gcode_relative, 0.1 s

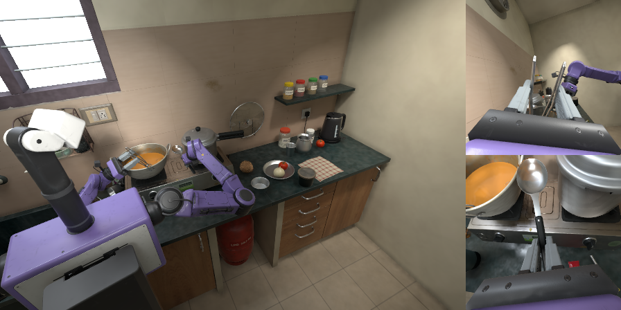R 436 -468 269, 62 3 -78, 4 -100 0, 14. L 490 -224 392, -10 -91 39, -93 -6 -37, 49. Base. Camera -543 -139 974, 71 -45 -55, -56 -83 -5

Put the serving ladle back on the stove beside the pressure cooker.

T1 G91 G1 X6.7 Y-0.8 Z-14.3 A0.0 B0.0 C0.0 S0.0
T2 G91 G1 X0.0 Y0.0 Z0.0 A0.0 B0.0 C0.0 S39.1
